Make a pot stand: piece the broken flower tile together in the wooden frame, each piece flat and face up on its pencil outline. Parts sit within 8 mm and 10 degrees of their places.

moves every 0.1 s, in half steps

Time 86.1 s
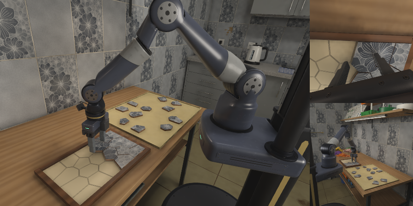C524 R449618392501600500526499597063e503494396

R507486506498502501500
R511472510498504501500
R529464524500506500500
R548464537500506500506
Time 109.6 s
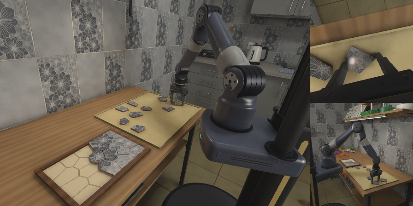C524 R544620514500600499588499452072e557489473

R499496498501498502500
R497486495501494502493
R493472490500490500504
R479462474500478500500
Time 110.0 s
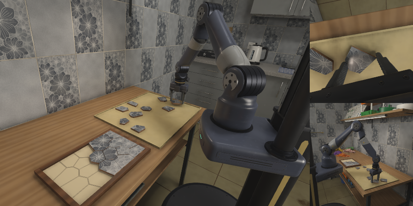C524 R543616513500600499590500457071e558487471

R465458457500468500500
R449464437500464500500
R442476426500464500500
R436484419500464500500
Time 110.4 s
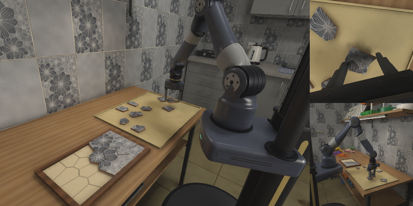C524 R533610501500600499598500480071e552479462

R435490420500464500500
R434494418500464500500
R434498418498464501500
R436500419498464501500
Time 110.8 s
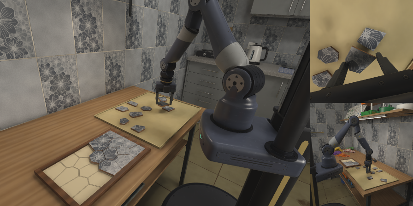C524 R519609484500600500600500507071e543475452

R436500419500464500500
R435498422500464500500
R435498420498464501500
R436498419498464501500
